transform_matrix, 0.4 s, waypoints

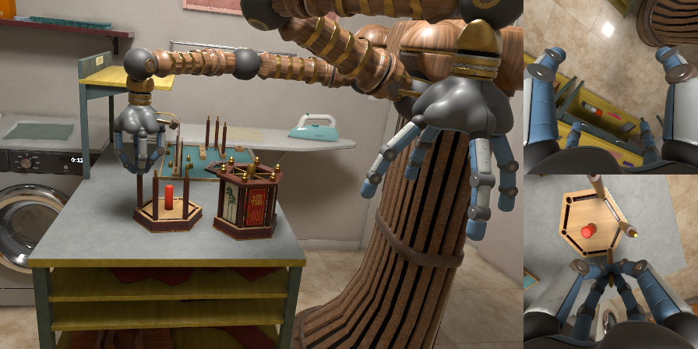R 790 158 160, 0 0 -100, 93 37 0, 9, tips 0 -13 178, 14 0 178, 0 15 178, -14 0 178. L 201 656 340, 0 0 -100, 0 -100 0, 195, tips 0 110 179, 110 0 179, 0 -110 179, -110 0 179. Base. Camera 511 1218 544, -6 -94 -33, -99 2 10
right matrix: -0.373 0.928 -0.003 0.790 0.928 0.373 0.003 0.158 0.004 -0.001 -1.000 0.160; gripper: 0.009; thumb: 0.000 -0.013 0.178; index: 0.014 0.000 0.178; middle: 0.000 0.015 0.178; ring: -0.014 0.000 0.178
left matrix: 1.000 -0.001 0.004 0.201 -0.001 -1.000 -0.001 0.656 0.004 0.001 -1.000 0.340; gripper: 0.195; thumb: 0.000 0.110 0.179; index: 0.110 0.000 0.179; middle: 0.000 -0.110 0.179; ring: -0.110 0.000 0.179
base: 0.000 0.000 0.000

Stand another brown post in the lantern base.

right matrix: -0.373 0.928 -0.005 0.790 0.928 0.373 0.003 0.157 0.005 -0.003 -1.000 0.142; gripper: 0.000; thumb: 0.000 0.008 0.163; index: -0.016 0.001 0.156; middle: -0.002 -0.016 0.156; ring: 0.016 -0.001 0.156
left matrix: 1.000 -0.001 0.003 0.202 -0.001 -1.000 -0.001 0.656 0.003 0.001 -1.000 0.340
